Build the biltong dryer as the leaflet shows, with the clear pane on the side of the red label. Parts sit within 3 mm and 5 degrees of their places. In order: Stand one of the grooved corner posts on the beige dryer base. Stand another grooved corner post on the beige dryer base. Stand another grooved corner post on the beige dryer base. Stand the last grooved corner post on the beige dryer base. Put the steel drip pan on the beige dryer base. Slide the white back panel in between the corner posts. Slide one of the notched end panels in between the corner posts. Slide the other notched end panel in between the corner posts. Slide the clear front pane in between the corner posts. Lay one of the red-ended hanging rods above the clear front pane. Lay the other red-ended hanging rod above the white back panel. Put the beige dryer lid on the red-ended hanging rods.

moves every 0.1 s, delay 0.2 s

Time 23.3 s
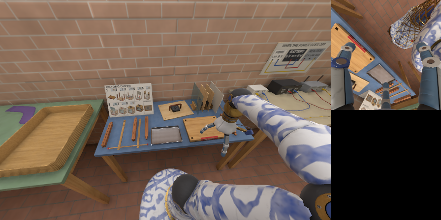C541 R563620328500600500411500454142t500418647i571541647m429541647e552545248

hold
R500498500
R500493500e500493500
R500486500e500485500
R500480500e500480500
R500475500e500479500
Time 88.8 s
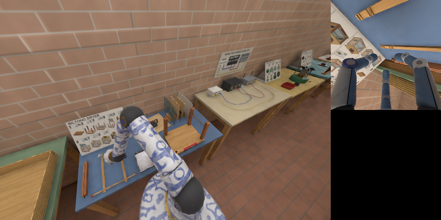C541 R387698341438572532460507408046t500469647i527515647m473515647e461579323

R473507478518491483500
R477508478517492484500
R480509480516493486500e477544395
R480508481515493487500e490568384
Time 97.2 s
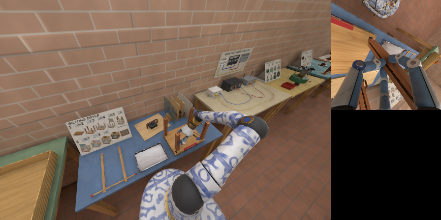C541 R522680361449582474428443462014t500491642i517504644m483504644e580584314

R500503500499500502500
R501506501498500504500
R501506501498499505500
R500505501498499504500
R500504501498500502500
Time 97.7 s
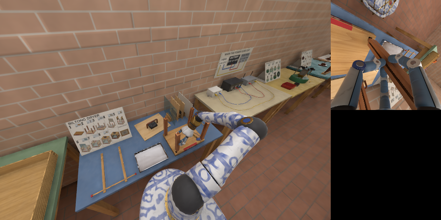C541 R522681361446580473429440463014t500491642i517504644m483504644e581586315

R500501500
hold
hold
Rm538497474
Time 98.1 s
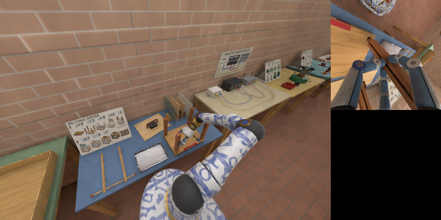C541 R522683361444577470432436464014t500491642i517504644m483504644e581590316

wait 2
R500501500
hold
R500501500m539497474
hold
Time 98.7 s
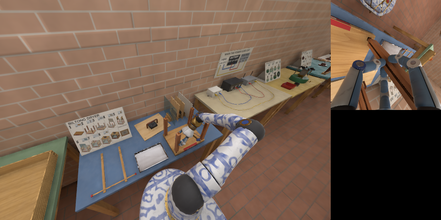C541 R522683361444577471432436464014t500491642i517504644m483504644e582590316

R500502500t500500499
R500505500
R500506500
R501505500t500516489i467487476m532488477
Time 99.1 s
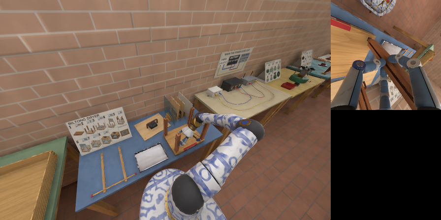C541 R522684361444577471432436464014t500491642i517504644m483504644e582590316

hold
Rt500512492m533488477
R499500500t500510493i466488475m534489476
Rt500508495
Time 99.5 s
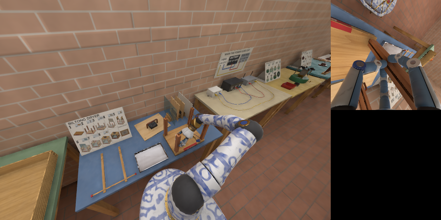C541 R522686361444577471432436464011t500495639i518503644m482503644e582592317

Ri465489475
Rt500507496i465490475
hold
Rm535491476
R500500500m535491475
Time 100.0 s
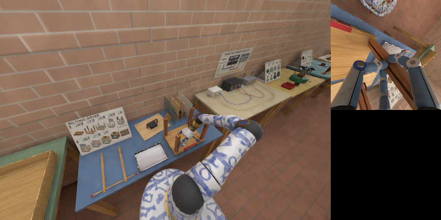C541 R522686361444577471432436464011t500496638i518502644m482502644e582592317

R501503500i464491474
R501506500500501501500
R500506500t500506496
R500506500t500505497i472490481m527490482
Rt500502499i489497495m511497495
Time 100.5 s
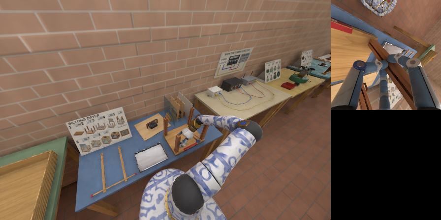C541 R522688362443577471432436464010t500496638i518502644m482502644e582593317

Rt500499500i500501500m500501500
Ri501501500m499501500
Rt500498500i501501500m499501500
Rt500497501i501501500m499501500
Rt500491502i504504500m496504500
Rt500483505i508510501m491510501
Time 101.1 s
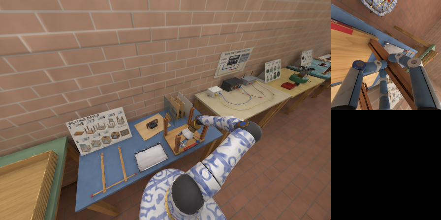C541 R522689362443577471432436464015t500495638i520503645m480503644e582594317

Rt500482506i506509502m493511502
Rt500486505i503507502m497507502
Rt500492503m500504501
Rt500495501i500502500
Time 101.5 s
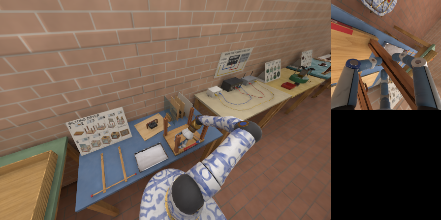C541 R522689362443577471432436464036t500479643i526511646m473511645e582594317

Rt500497501
hold
hold
R506492503
R512484506
